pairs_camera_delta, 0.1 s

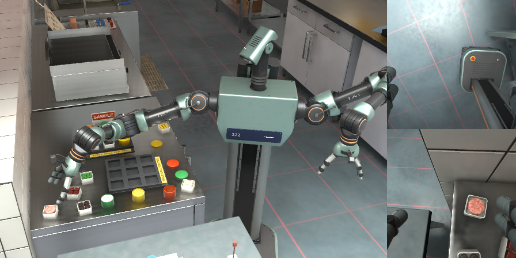R -501 223 1586, -54 81 23, -41 -49 77, 107, tips 0 -63 146, 12 61 147, -12 61 147. L 555 168 1644, -2 84 55, -99 -8 9, 126, tips 0 75 145, 12 -74 147, -12 -74 147. Base. Camera 1226, 2 -84 -55

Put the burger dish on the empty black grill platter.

R: position x=-35 y=+8 z=+34 rotation rx=+1.8 ry=+8.9 rz=+0.2 grip=-16 thumb thumb_x=+0 thumb_y=+7 thumb_z=+0 index index_x=+0 index_y=-11 index_z=+0 middle middle_x=+0 middle_y=-11 middle_z=+0 | L: position x=+0 y=+0 z=+0 | base forward=+0 left=+0 turn_left=+0.0
